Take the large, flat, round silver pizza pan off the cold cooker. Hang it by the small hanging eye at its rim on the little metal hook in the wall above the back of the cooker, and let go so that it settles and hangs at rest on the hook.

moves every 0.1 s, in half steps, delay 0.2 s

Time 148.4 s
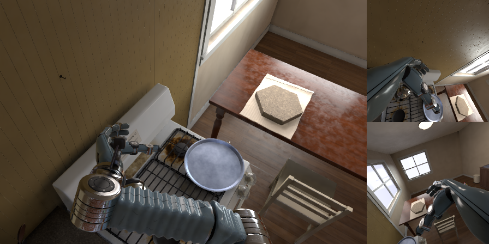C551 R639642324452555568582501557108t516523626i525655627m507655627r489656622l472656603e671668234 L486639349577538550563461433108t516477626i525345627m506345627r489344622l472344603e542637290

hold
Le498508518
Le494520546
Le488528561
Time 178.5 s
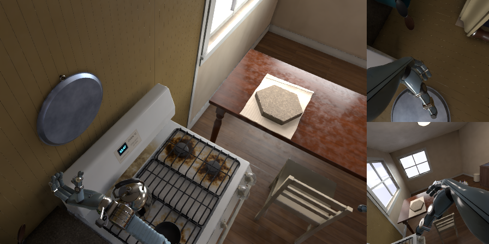C551 R639657324452555568582501557108t516523626i525655627m507655627r489656622l472656603e666697260 L416726365467424556588454490089t509483624i525377627m506377628r488376622l480434584e517791314

Lt500501499
hold
Lt500502499
Lt500502499
Lt500503499
hold
Lt500502499
Lt500501500
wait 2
Lt500499501
Lt500498501
hold
Lt499503499
Lt499503499
hold
Lt500503499
done
